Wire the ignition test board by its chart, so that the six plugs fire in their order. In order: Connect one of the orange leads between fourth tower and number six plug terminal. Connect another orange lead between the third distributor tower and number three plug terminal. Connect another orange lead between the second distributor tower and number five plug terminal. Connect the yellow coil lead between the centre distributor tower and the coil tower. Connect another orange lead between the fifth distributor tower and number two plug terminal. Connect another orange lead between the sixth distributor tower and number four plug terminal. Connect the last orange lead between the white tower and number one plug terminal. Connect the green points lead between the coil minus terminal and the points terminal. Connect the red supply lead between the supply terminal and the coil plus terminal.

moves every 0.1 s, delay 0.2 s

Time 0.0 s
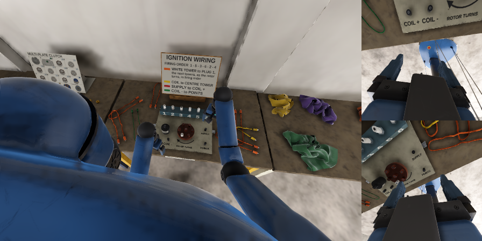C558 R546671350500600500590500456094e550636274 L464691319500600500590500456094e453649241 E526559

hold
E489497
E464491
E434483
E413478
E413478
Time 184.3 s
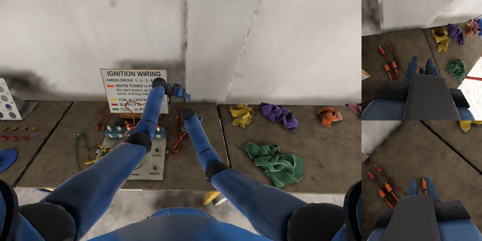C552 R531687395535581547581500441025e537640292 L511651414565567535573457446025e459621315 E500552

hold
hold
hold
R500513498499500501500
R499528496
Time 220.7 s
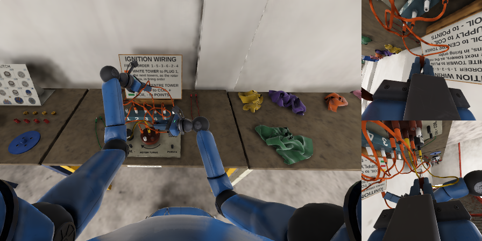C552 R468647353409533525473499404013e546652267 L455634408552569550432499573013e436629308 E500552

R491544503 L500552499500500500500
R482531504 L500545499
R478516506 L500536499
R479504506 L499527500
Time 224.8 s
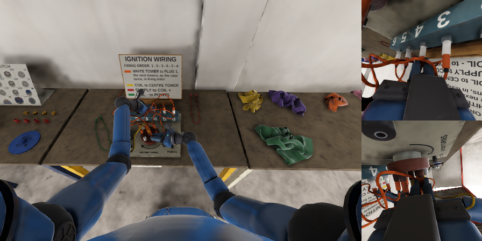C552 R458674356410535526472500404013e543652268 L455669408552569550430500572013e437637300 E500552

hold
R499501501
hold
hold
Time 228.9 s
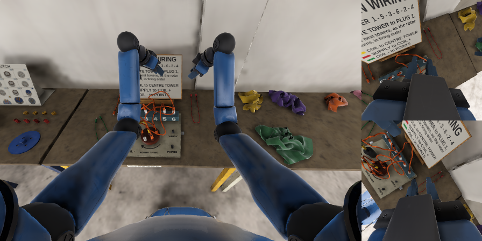C552 R515602405460580544535469588025e545612321 L474604411535581547579502439025e450610324 E500552

R523498532511476475500 L520499509511524517500
R524498534510476475500 L521499509510524516500
R525497535508478477500 L520499510509521515500
R524497534506481479500 L519499509508518513500
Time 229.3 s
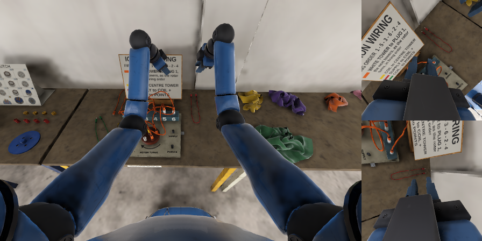C552 R524602418474585546487450585025e546602327 L483604415531582548548530418025e456606325 E500552

R520497530505484483500 L517499508507515510500
R516498523503489488500 L514499506505511508500
R509498513502494494500 L508500503503506505500
hold
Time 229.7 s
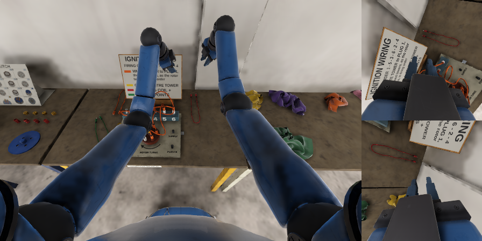C552 R535601433486587547449453572025e548583333 L491604420529582549516547413025e462602326 E500552

hold
hold
hold
hold
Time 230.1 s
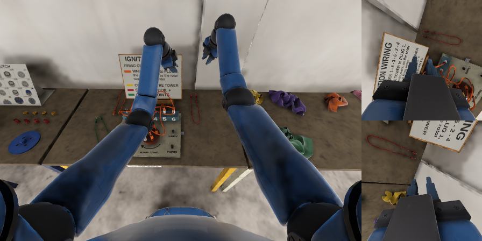C552 R536601434487587548447453571025e548582333 L492604420529582550514548413025e462601326 E500552

hold
L500499499
hold
L500500499
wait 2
B500502500
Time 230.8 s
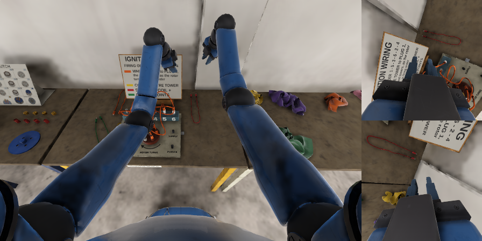C552 R536601434487587548447453571025e548582333 L492604420529582550514548413025e462602326 E500552

B501507500
B504515500
B506523500
B508531500
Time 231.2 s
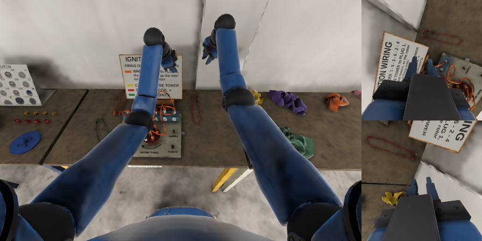C552 R535601435486587548447453571025e546582334 L492603420528582550514548413025e461602327 E500552

B509538500
B511545500
B512550500
B513555500
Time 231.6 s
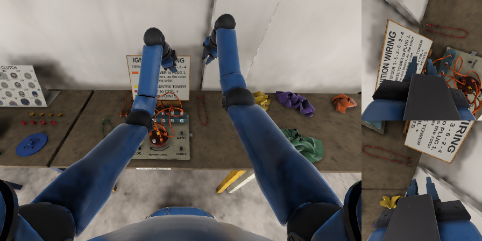C552 R535601434487587548447453571025e548582333 L492604420528582550514548413025e462602326 E500552

B514559500
B516563500
B516565500
B516567500
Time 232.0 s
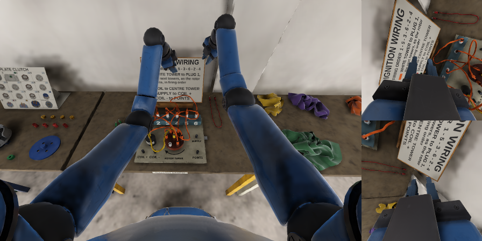C552 R535601434487587548447453571025e547582334 L492604420529582550514548413025e462602326 E500552

B517568500
B517567500
B516565500
B515564500
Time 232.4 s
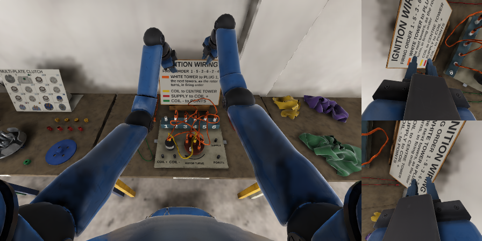C552 R536601434487587548447453571025e552582332 L492604420529582550514548413025e466602325 E500552

B515561500
B514556500
B512551500
B511546500
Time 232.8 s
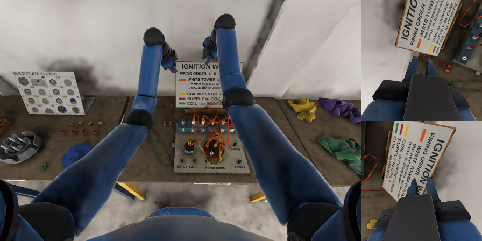C552 R536601434487587548447453571025e552582332 L492604420529582550514548413025e466602325 E500552

B510540500
B508532500
B506525500
B504517500
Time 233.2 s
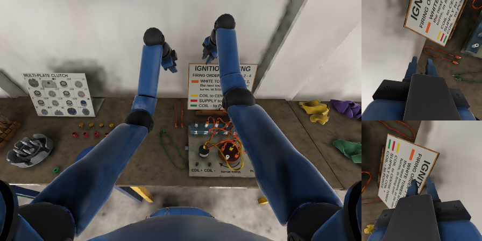C552 R536601434487587548447453571025e551582333 L492604420529582550514548413025e465602326 E500552

B502510500
hold
hold
hold
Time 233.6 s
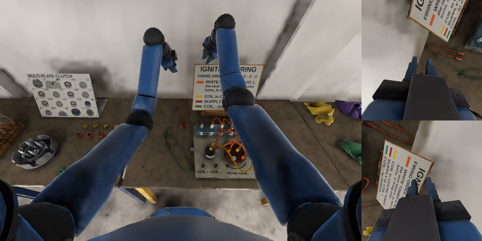C552 R536601434487587548447453571025e549582333 L492604420529582550514548413025e463602326 E500552

hold
hold
hold
R499501500 L499501500
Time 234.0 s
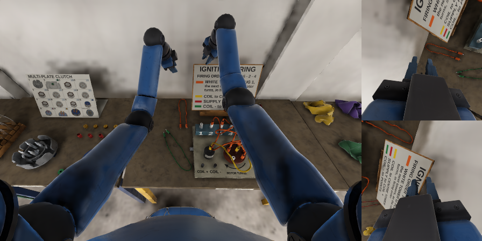C552 R535601434487587548447453571025e548582333 L492604420529582550514548413025e462602326 E500552

R501507499e500508500 L501507499e500508500
R501515499e500517500 L501515499e500517500
R501520500e500520500 L501520500e500520500
R500517501e500517500 L500517501e500517500
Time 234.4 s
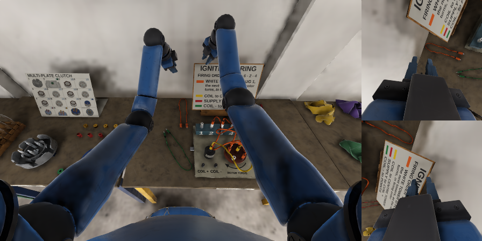C552 R536601434487587548447453571025e548581334 L492604420529582550514548413025e462601326 E500552

R499510500e500511500 L499510500e500511500
hold
hold
hold
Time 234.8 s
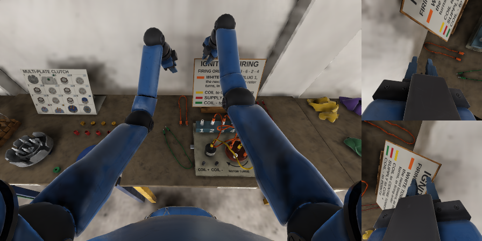C552 R536601434487587548447453571025e548582333 L492604420529582550514548413025e462601326 E500552

hold
hold
R503505497499499499500 L502513494500505504500
R505511493498498498500 L504527487499511508500
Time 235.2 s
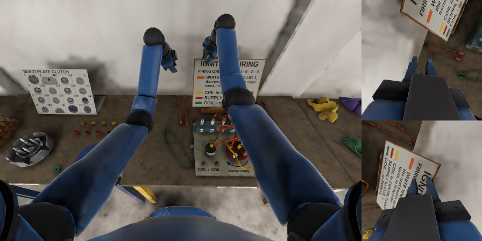C552 R535601434487587548447453571025e548582333 L492604420529582550514548413025e462602326 E500552

R506515491496497497500 L506535483498518512500
R507517489495496496500 L507538481498523516500
R509519486493495495500 L507539480498526517500
R510522485491493494500 L506537481497528516500
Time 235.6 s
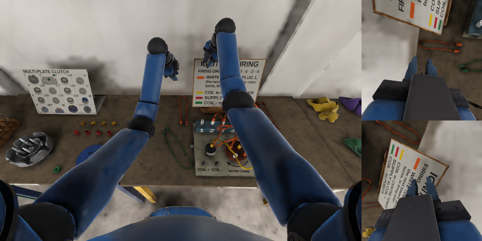C552 R538606431488589543443458571025e549585333 L494616414526586543489547412025e463607323 E500552

R510524484490491494500 L504535482496529516500
R510525482489491494500 L504534483496529515500
R511525482488491494500 L504532483495529514500
R511524483488490494500 L504532483495529513500
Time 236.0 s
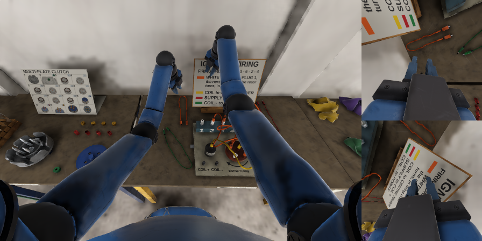C552 R542616425492595530432473568025e550587332 L496632406519594529443534425025e466612320 E500552

R511522484489491495500 L505532483495530511500
R510521484490492496500 L505533482494530510500
R508518486492493497500 L505535482493530510500
R507516488494494498500 L505537482493530509500
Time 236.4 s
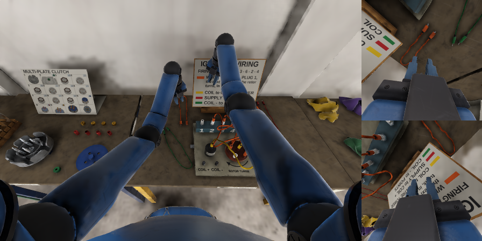C552 R547627417497599512421490561025e551587332 L498647399511598514411516457025e469614318 E500552

R506514490495496498500 L504537484494526507500
R505512492496497499500 L503536487495520505500
R504509493497498500500 L502530491497511503500
R503507494498498500500 L501522496499504501500
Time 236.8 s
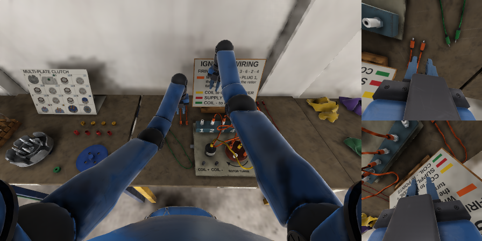C552 R550634412500600503416498555025e552588332 L500663391501600502400501497025e472615316 E500552

R501504497499499499500 L500512499
hold
hold
R500499499
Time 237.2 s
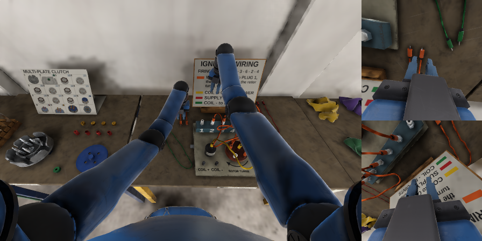C552 R551637411500600500415500553025e552590331 L500672390500600500400500504025e472616315 E500552

hold
hold
hold
hold
hold
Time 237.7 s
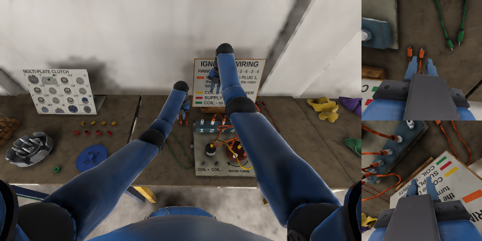C552 R551636411500600500415500553025e552590331 L500671390500600500400500503025e472616315 E500552

R501499499
hold
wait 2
L500514502502498500500
L500527503503496499500
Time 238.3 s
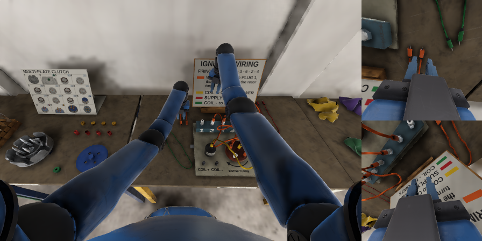C552 R551636410500600500415500553025e552590331 L500671390500600500400500503025e472616315 E500552

L499532502503496499500
L499529502503497500500
L500524501
L500515501
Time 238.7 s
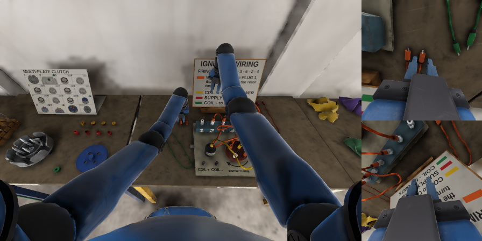C552 R551636410500600500415500553025e552590331 L500683391500600504400501498025e472617314 E500552

L500507500
hold
hold
hold
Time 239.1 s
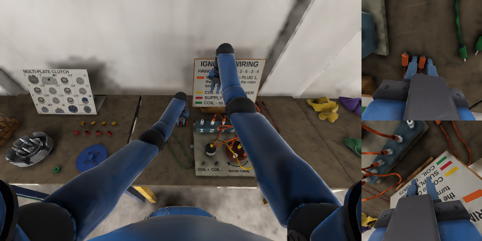C552 R551636410500600500415500553025e552590332 L500688391500600505400500498025e472616315 E500552

L500501500500500500475
hold
hold
hold
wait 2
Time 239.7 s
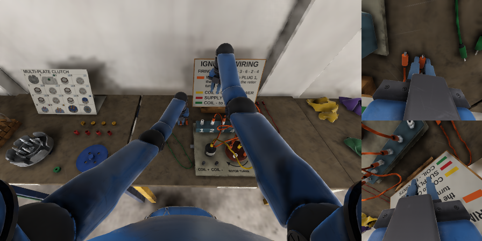C552 R551636410500600500415500553025e552590332 L500688391500600505400500498014e473616315 E500552

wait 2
R499500501 L499501500 B500499500
R496500501 L497501500 B500497500
R494500500 L494501500 B500494500
R492500499 L491501500 B500491500
R490500500 L489501500 B500489500
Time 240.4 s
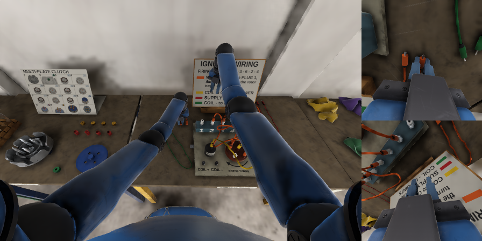C552 R550636411500600500415500553025e552590332 L500688391500600505400500498013e472617315 E500552

R488500500 L487501500 B500487500
R487500500 L486501500 B500486500
R486500500 L486501500 B500486500
R486500500 L487501500 B499487500
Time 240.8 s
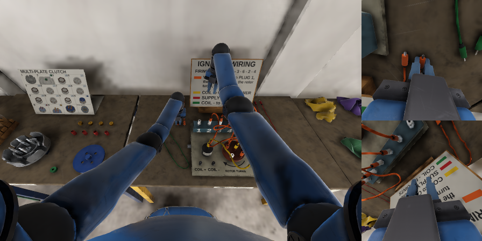C552 R546636411500600500415500553025e549590332 L495688391500600504400500498013e470619314 E500552

R488500500 L488501500 B499488500
R490499500 L490501500 B500490500
R492499500 L492501499 B500492500
R495500501 L495501500 B500495500
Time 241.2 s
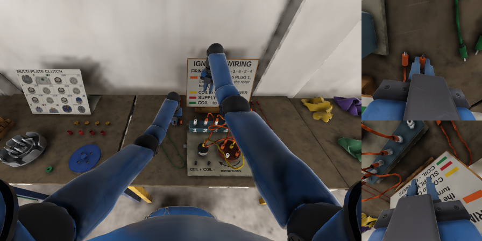C552 R539636411500600500415500553025e546588332 L489688392500600505400500498013e466622313 E500552

hold
R499499500
hold
hold
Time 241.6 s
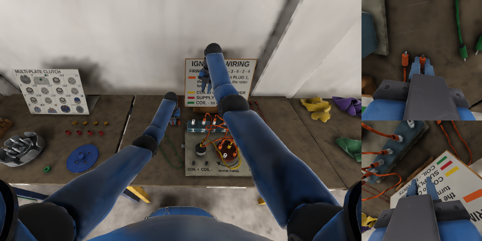C552 R538636411500600500415500553025e545588332 L487688392500600505400500498013e465622312 E500552

hold
L500499500
R500499500
Re500505501 Le500508500
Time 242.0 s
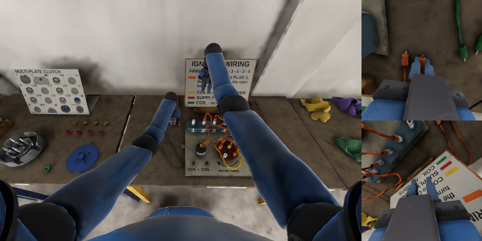C552 R538636411500600500415500553025e545588332 L487688392500600505400500498013e465622312 E500552

Re500508501 Le500515499
Re500509502 Le500517500
R500499500e500508502 Le500515500
Re500507501 Le500512501
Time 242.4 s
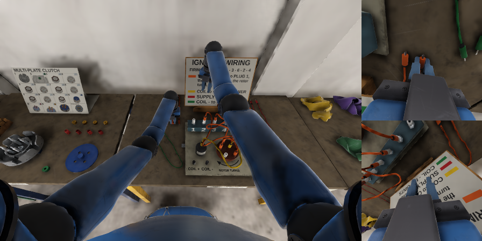C552 R538633411500600500415500553025e545587332 L487685392500600505400500498013e465623312 E500552

R500500500e500505501 L500500500e500508501
hold
hold
hold
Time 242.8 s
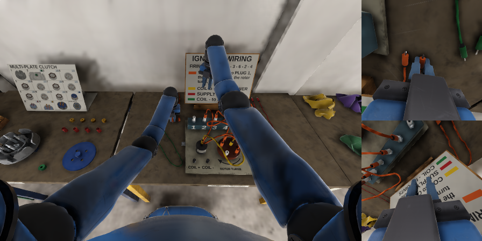C552 R538628411500600500415500553025e545584332 L487680392500600505400500498013e465623312 E500552

hold
R496488499504499500500 L500484500
R491478498509498501500 L500468500
R484481494513496502500 L500462499
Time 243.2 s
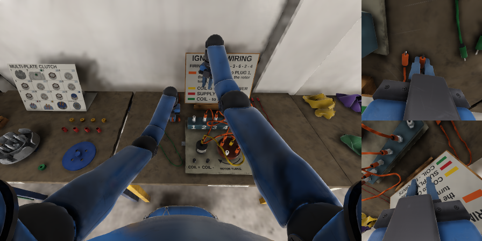C552 R538627411500600501415500553025e545584332 L487679392500600504400500498013e465623312 E500552

R478490491517494502500 L500462499
R473494490518492502500 L500462499500500500500
R464496486516488501500 L495456502507496498500
R453498479514482500500 L489449504516492495500
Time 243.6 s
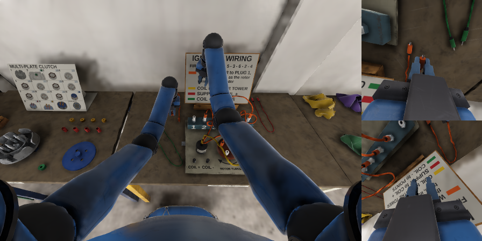C552 R530620408497597523412486545025e542600327 L487662392500600505400500498013e465621313 E500552

R446502474510479498500 L472460503517487495500
R445506472506478497500 L453480501512483496500
R454522476499479495500 L448508499501481497500
R468542481491481492500 L455534497490480499500
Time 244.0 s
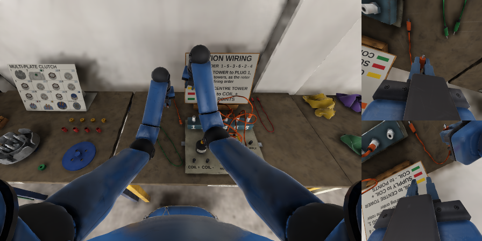C552 R509620399489592539403482516025e534615318 L478644393504597525402508484013e462625311 E500552

R484554487483486491500 L468545497485482501500
R497557492478493491500 L479544497485486502500
R502553495479497492500 L487537497488490501500
R502549495485499494500 L490529497495493500500
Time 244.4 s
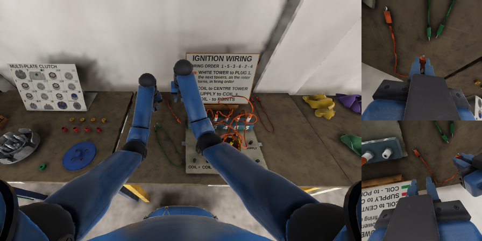C552 R498639391493598520400494494025e528618313 L461658392499599512410505456013e454628310 E500552

R501540496492500497500 L493519498500496500500
R500531497497500499500 L497508498
R500520499
R501509500 L501499500500500500500
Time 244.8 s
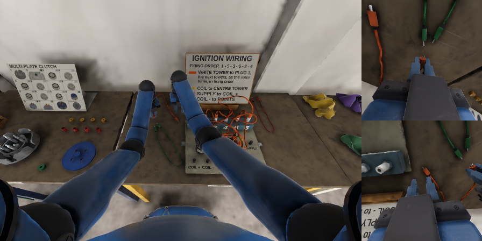C552 R498659390500600500400500493025e526613316 L457670391498600504414501448013e452627310 E500552

hold
hold
hold
R496507501500499500513
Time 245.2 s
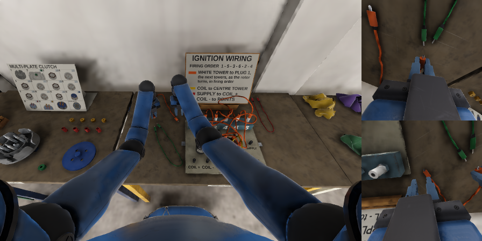C552 R498663390500600500400500493025e526613316 L457670391498600504414501448013e451627310 E500552

R492516503500498500500
R490521505501496500500
R491523506501496500500
R493523504500497500500
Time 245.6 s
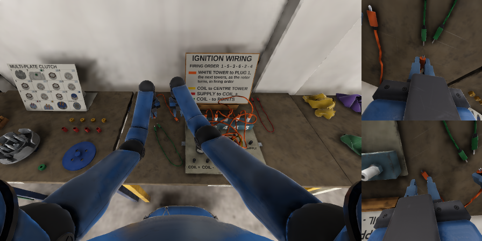C552 R496668391500600500400500491036e525612317 L457670391498600504414501448013e452627310 E500552

R496521502
R498517501501499500500
R500512500
R500506500
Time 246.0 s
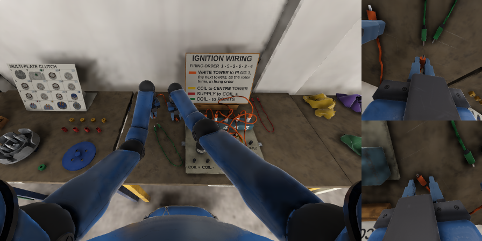C552 R493677392500600500401500487038e523605319 L457670391498600504414501448013e452627310 E500552

hold
hold
hold
R500500500500500500462
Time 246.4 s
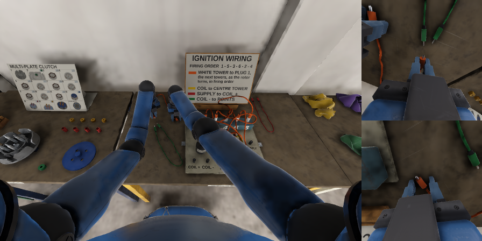C552 R493680392500600500401500486038e523604320 L457670391498600504414501448013e452627310 E500552

hold
hold
hold
hold
hold
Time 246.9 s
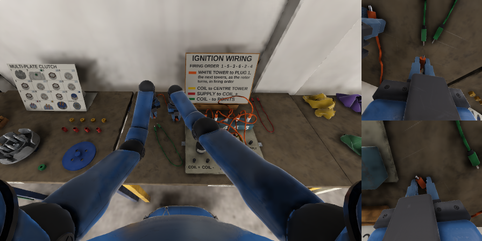C552 R493680392500600500401500486014e523604320 L457670391498600504414501448013e452627310 E500552

hold
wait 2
R500486500
R501469500
R501456498
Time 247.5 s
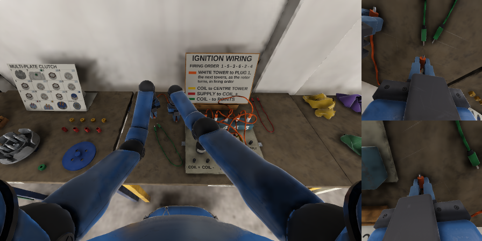C552 R493679392500600500401500486014e523606319 L457670391498600504414501448013e452627310 E500552

R502449497501501499500
R506452493505502497500
R509458490509504494500
R511464488513504494500
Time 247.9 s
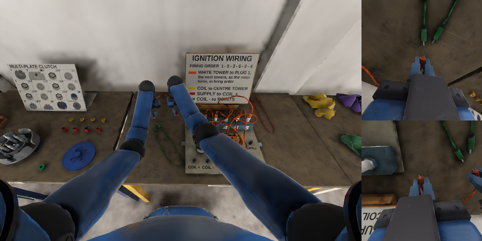C552 R494660392501600503401501487014e524612316 L457670391498600504414501448013e451627310 E500552

R513469487518504495500
R515474486521503496500
R518473481523504494500 L500491500
R525468473525507489500 L500476500501500500500
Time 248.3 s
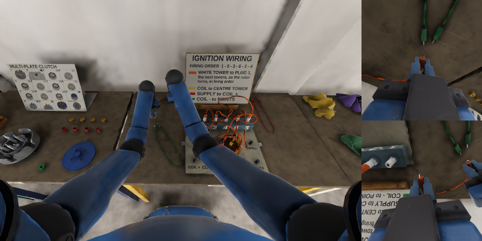C552 R499645386509596526401511494014e525626305 L457670391498600504414501448013e452627310 E500552

R531467465525510485500 L502460501508500501500
R535471460522513483500 L505449503518500503500
R537479456518516483500 L510443502523500505500
R538487453516519485500 L515442500523501508500
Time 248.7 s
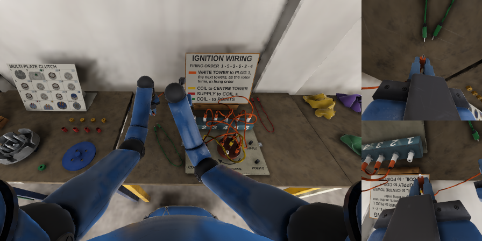C552 R509633376524581553403524508014e526637292 L457660391498600509414503448013e452627310 E500552

R539492452516521488500 L519442499521501511500
R539494452518521491500 L521442499519502513500
R537495452521517493500 L525443498519503512500
R536495453526512494500 L530446496521505511500
